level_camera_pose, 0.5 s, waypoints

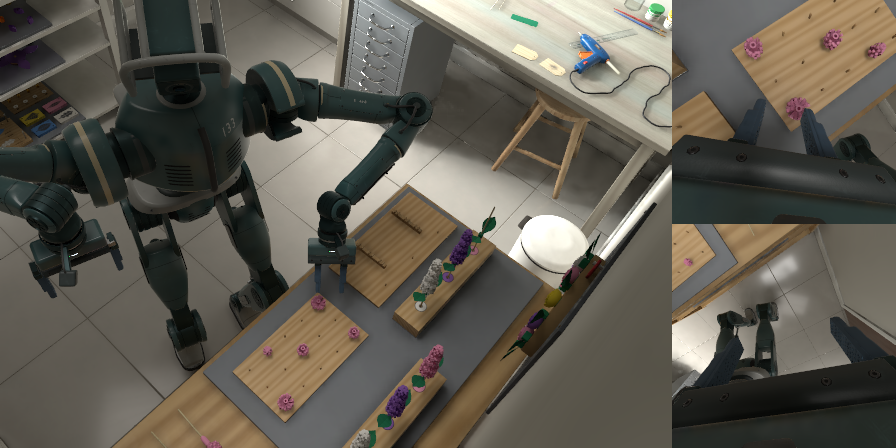R -374 984 553, 0 100 0, -86 0 -52, 110. L 89 1280 717, 2 85 -52, -100 2 -1, 45. Base. Camera 1369, 7 82 58, 100 -8 0
R406746388500600500414500448110 L522820429502585448400502499045 B500500500

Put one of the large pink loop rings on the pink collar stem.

R407746388 L517821426505585447400501494045
